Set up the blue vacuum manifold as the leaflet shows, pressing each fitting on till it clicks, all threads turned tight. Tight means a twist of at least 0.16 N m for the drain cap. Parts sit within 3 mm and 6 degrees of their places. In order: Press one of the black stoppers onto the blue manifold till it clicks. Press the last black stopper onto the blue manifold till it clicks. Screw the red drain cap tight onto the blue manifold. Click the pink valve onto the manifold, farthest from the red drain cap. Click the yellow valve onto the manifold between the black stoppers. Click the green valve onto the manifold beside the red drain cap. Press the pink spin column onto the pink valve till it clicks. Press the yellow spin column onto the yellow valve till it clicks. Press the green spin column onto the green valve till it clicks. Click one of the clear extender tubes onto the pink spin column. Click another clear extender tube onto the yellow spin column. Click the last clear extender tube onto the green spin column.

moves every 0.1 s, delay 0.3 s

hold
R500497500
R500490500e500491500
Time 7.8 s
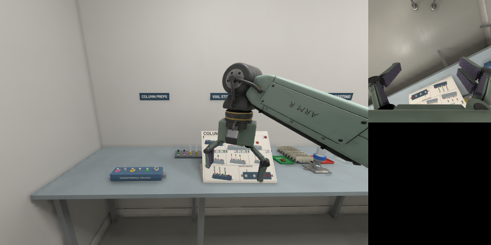C514 R537552329500600500414500551120e581534263 E531514

R500483500e500482500
R500479500e500479500
R500481500e501480500
R500488500e501486499
hold
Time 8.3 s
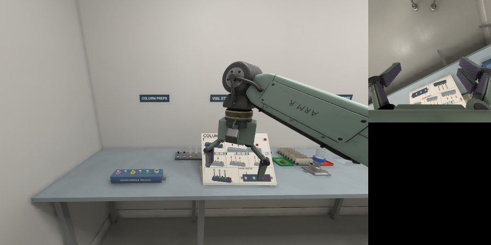C514 R537551329500600500414500551120e581535264 E531514

hold
R500501500501503507500
R499502500502506516500
R500502500503510525500
R499500499503513531500
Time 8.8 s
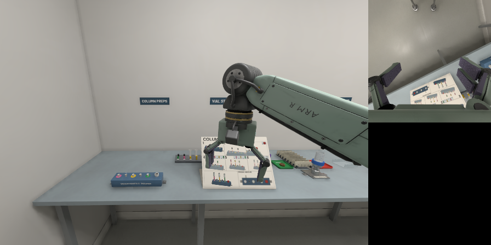C514 R537552329499600500414499551120e581534263 E531514

R499496497501513535500e526541480
R501493496499512536500e523543480
R503489494496511536500e520546482
R505487492494509536500e516547485
R507486491492506536500e513548487
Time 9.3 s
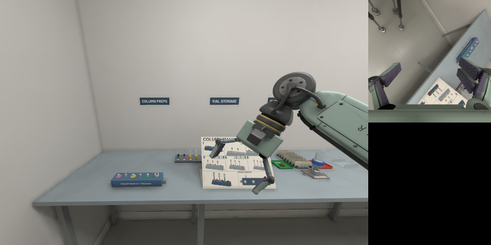C514 R536552328449585509439456567120e593551256 E531514

R510485490490504536500e510549489
R513485489487501535500e506546492
R515487488485498534500
R517488488484494533500
R518490488483490532500
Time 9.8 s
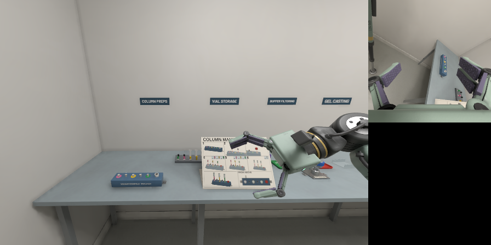C514 R539545324410542511482441579120e601577247 E531514

R519493489482486530500e496541505
R520495490481482528500e494537507
R518498491482478524500e493533512
R516500493483475521500e493529517
R513499496484471517500e493521521
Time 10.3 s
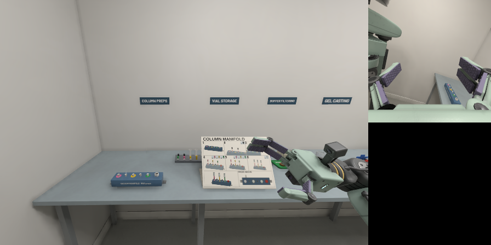C514 R550539317403477492499469595120e601601247 E531514

R511500496486468514500e493516523
R508500497488466510500
R506499497491465506500
R504498497494463503500e491504534
R502497497498463501500e492497534
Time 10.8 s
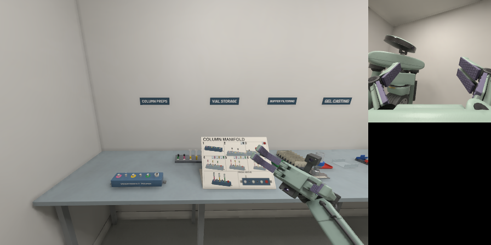C514 R558538314431440460455492589120e597615256 E531514

R502496497502462499500e485504541
R502497496505462497500e474517549
R503499496509464495500e465523552
R504500496512466495500e461520551
R506502496515467495500e457516549
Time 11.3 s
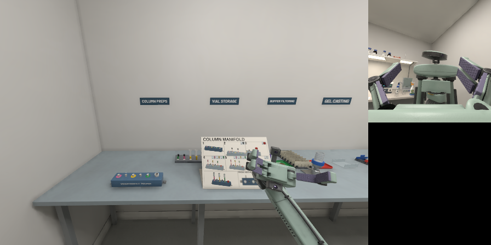C513 R560537312472436428408496539120e592618275 E531514

R507505497518468495500e453512547
R508508499521470495500e450507545
R509512501524472495500e449503541
R510516504527474496500e446499539
R509520506529476498500e444495535
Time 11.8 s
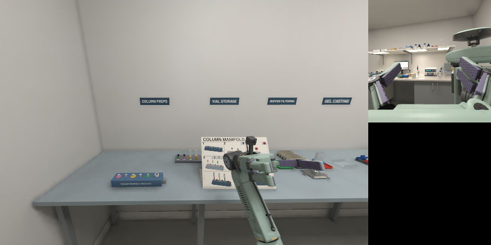C514 R563538310520460410403505477120e570627302 E531514

R507524510531480500500e444492530
R505528513532483502500e440488527
R502531517534485505500e429487524
R498532520534489507500e423480520
R492536524535492509500e415473514
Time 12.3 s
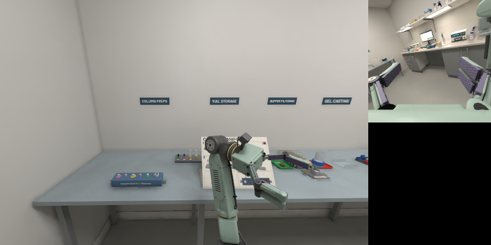C514 R568549313558507418422533447120e541626321 E531514

R487538527535495512500e417466507
R480537529535499515500e421457500
R474536530534502518500e427450493
R466533531531505521500e433444486
R461529530528508523500e444440482
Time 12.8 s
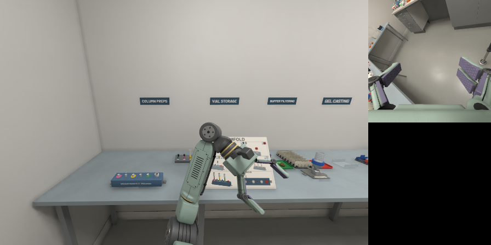C514 R566567324564556447423550460120e499615330 E531514

R455524530526511526500e451434476
R453518526522512527500e465437475
R459511520516511523500e476449477
R469506514511509518500e486459481
R484502508506505510500e494476489
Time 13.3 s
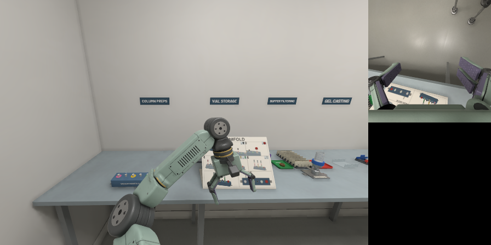C514 R544585342523597487403523499120e466584322 E531514

hold
hold
hold
hold
hold
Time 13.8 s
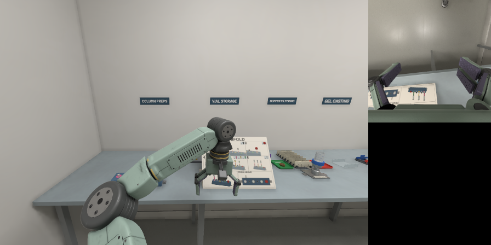C514 R532587348500600500401500512120e459566314 E531514

R501500499
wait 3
B502500502
B508500508
B518500518
B528500528
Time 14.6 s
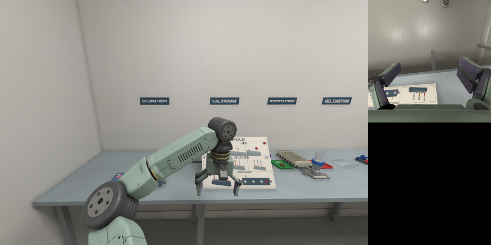C514 R533587347500600500401500512120e459566314 E531514

B537500537
B546500545
B553501552
B558502557
B561502561
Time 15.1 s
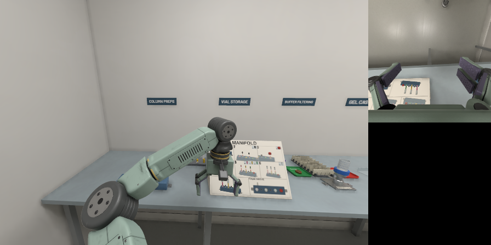C513 R533587347500600500401500512120e459567315 E531514

B566502566
B567503567
B567503567
B566503567
B564502564
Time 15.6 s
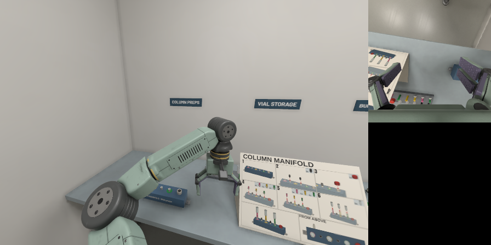C514 R533587347500600500401500512120e459567314 E531514

B559502558
B553501553
B545501546
B538501538
B530500530
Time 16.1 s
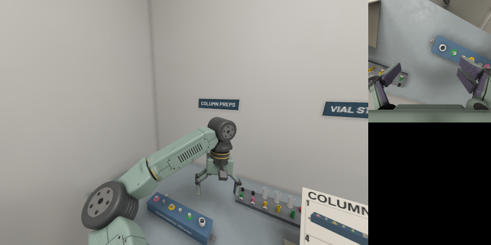C514 R533587347500600500401500512120e458567316 E531514

B520500520
R500499499 B509500510
hold
hold
hold
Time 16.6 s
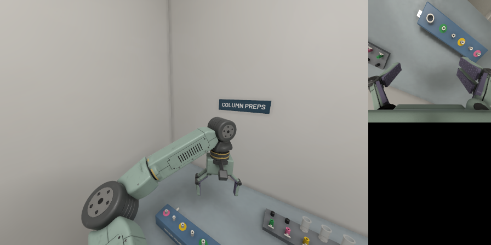C514 R533588347500600500401500512120e459566314 E531514

hold
hold
hold
E490509
E465531
E431561
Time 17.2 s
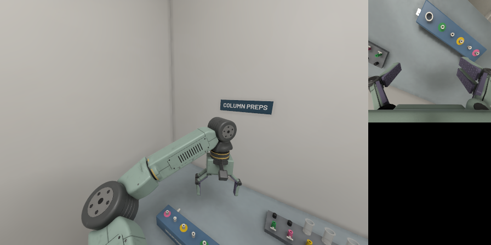C514 R533587347500600500401500512120e459567314 E531514

E401588
E385603
E386602
E406584
E440553
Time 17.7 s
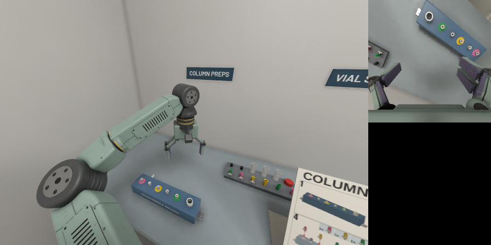C526 R504583352500600500401500488120e440562302 E517526

hold
hold
hold
hold
hold
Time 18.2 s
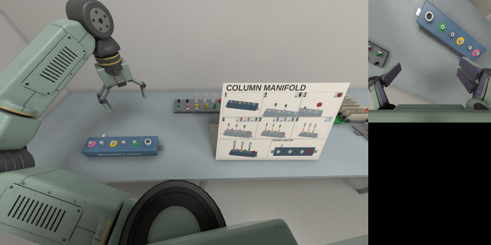C549 R450575344500600500416500445120e415555271 E491549

hold
R507503508500501500460e503492504
R515506518500502500460e508481510
R524508528500502500460e514472517
R530510535500503500460e516480529
R534512540500504500460e517492541
R536514542501504500460
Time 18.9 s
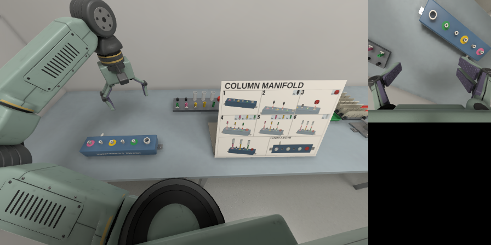C550 R452577347500600500416500445116e416551272 E490550

R537514543501504500460
R536514542501504500460
R537514544501504500460
R537514543501504500461
R535515541501504500500
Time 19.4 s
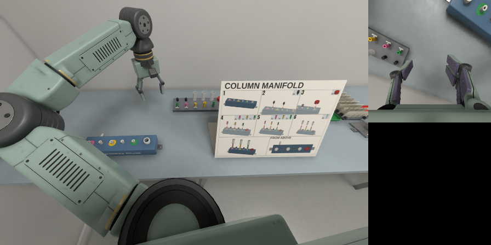C550 R470583368500600499413500451072e426546293 E490550

R532516537501503500500
R524515527501502500500
R515513517501502500500
R507508508
R502503503
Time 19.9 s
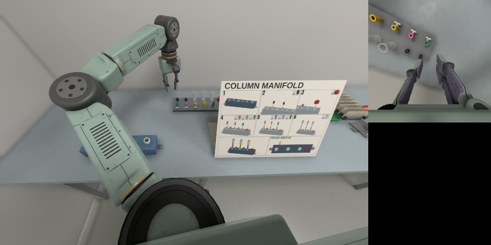C550 R489591391500600499410499457027e443549316 E490550

hold
hold
hold
hold
hold
R499500499
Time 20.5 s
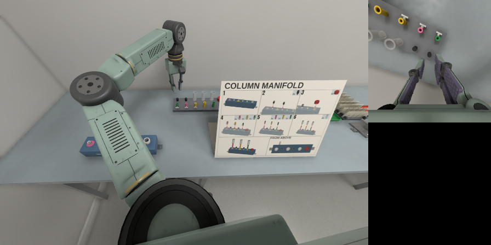C550 R493595395500600500409500459024e447551320 E490550

hold
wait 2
R501512500
R501523500
R501530501
R500530500
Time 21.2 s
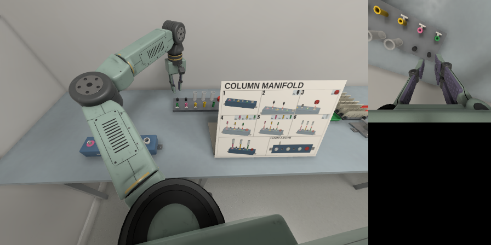C550 R493595395500600500409500459024e446551320 E490550

R500525500
R500518500
R500509500
hold
hold
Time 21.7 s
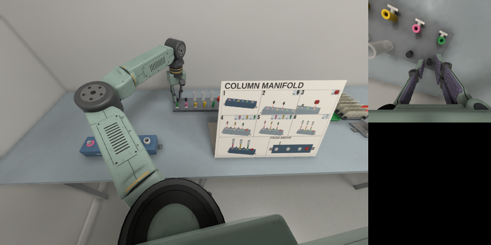C550 R493609395500600500409500459024e444558320 E490550

R500500500500500500476
hold
hold
hold
hold
hold
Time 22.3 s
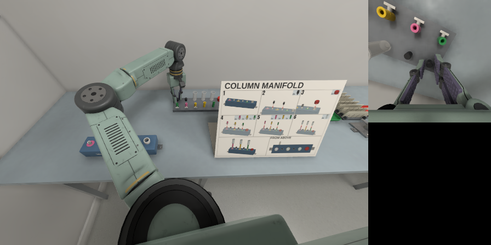C550 R493612395500600500409500459019e444559320 E490550

hold
hold
hold
hold
R500490500
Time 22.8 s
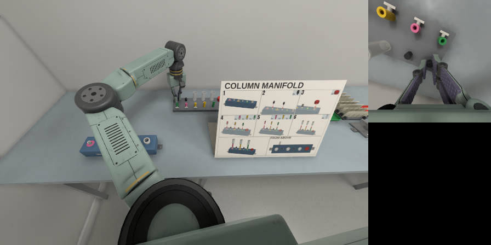C550 R493612395500600500409500459011e444559320 E490550

R500479499
R496467495
R489462489
R477466477500499500500
R468477467
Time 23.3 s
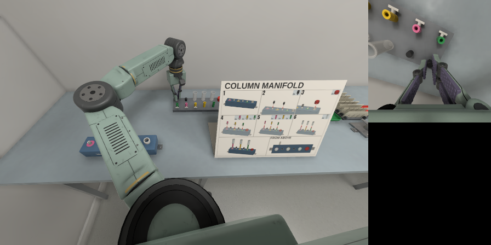C550 R493609395500600500409500459011e444557320 E490550

R462489461
R459497457
R457500456
R456501455
R458501456
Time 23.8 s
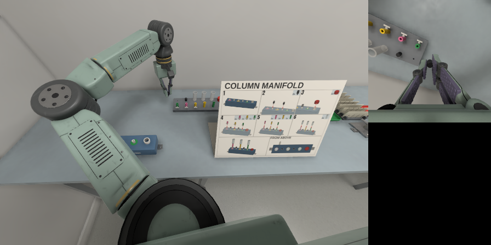C550 R480593381500600501409500458011e433550306 E490550

R458501456
R458501457499499500500e484495444
R458501457e490489442
R458500456e492497444
R458500457
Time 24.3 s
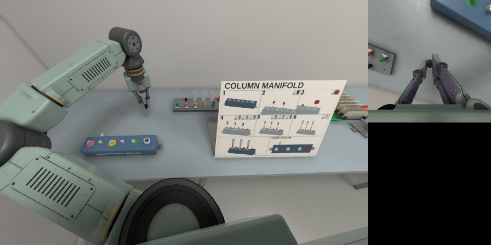C550 R459592360500600501409500458011e417553278 E490550

R458501457e498504447
R459501458e505493447
R463502462e506497455
R467505467e504506464
R478509478e502509477
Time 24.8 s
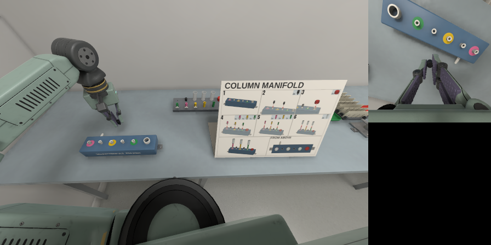C550 R433593333500600501410500457011e413551247 E490550

R488510488
R496507495
hold
hold
hold
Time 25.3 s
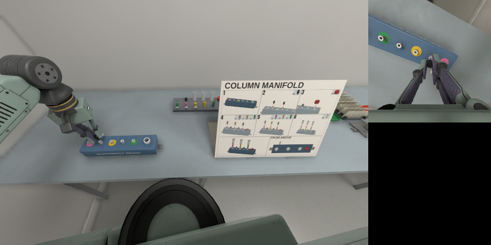C550 R419595319500600500410500457011e415553230 E490550

R500501501
R500502501
R500504501500499499500
R500505501
R500505501500500500500
R500505500
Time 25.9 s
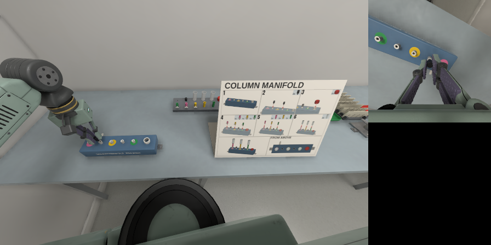C550 R418597318500600500410500457011e415554230 E490550

R500506500
R500506500
R500506500
R500507500
R500509500
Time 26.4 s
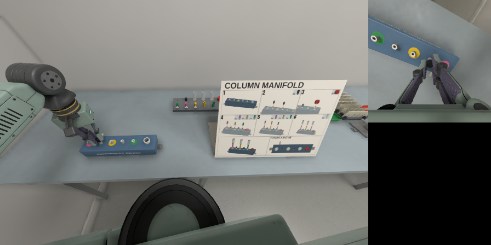C550 R418600318500600500410500457011e414555230 E490550

R500511500
R500514500
R500516500
R500518500
R500501500
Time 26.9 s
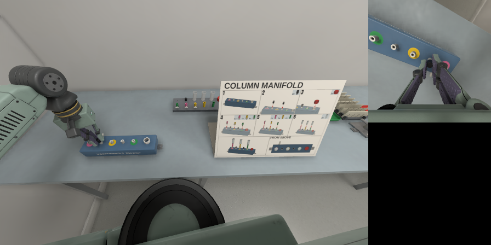C550 R418601319500600500410500457011e414556230 E490550

hold
hold
hold
hold
hold
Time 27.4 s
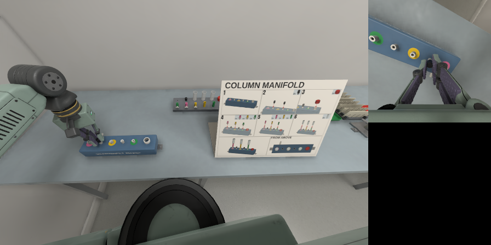C550 R419600318500600500410500457011e414556230 E490550

R500500500
R500499500
hold
hold
R500499500500500500513
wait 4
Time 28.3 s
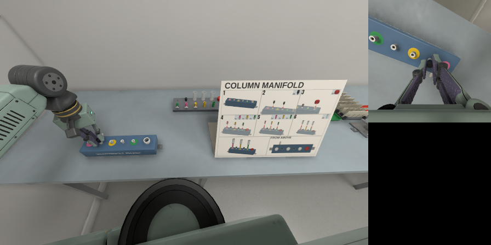C550 R419601318500600500410500457012e414556230 E490550

hold
R500495500
R500486500
R505481504500498500500
R513483511500495500500
R524489521500491500500
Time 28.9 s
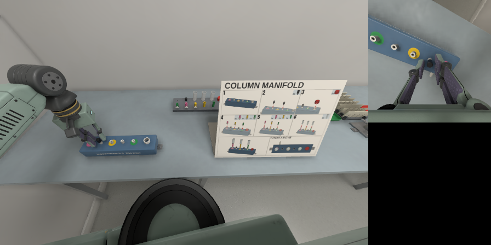C550 R419600318500600500410500457024e415555230 E490550

R535494531500487500500
R542497538500484500500
R545499540500483500500e504480545
R546500541500483500500e507480547
R546500541501482500500e505495552
